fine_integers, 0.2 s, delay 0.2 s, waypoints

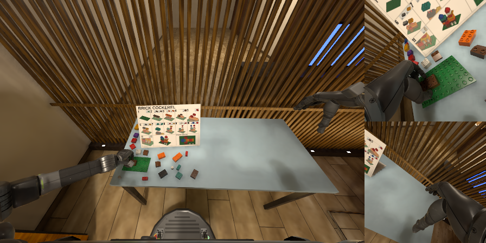R 395 -469 445, 0 0 -100, 100 0 0, 96, tips 15 -12 123, 21 106 124, 4 106 125, -13 107 122, -28 104 102. L 424 325 30, 0 0 -100, -100 8 0, 23, tips 14 -20 124, 15 -72 125, 6 -44 65, -10 -42 58, -22 -41 52. Base. Head 0 46. Camera 71 -1 759, 70 0 -72, 0 -100 0
39453,-46929,44463,-22200,-22218,29,9600,1496,-1203,12307,2111,10564,12424,395,10632,12533,-1254,10667,12163,-2815,10435,10223,42402,32469,2980,-21324,23016,-11,2335,1423,-1994,12390,1492,-7240,12471,644,-4417,6496,-964,-4216,5806,-2192,-4080,5195,0,0,0,1,8010

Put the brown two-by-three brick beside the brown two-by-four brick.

39366,-46884,44474,-22204,-22210,4,9600,1492,-1200,12307,2112,10562,12425,393,10631,12533,-1256,10666,12164,-2816,10434,10224,42402,30469,5980,-20102,24180,-163,2454,1486,-1941,12450,1496,-7455,12493,644,-4398,7274,-963,-4061,6451,-2157,-3978,5694,-28,42,3,-11,8003
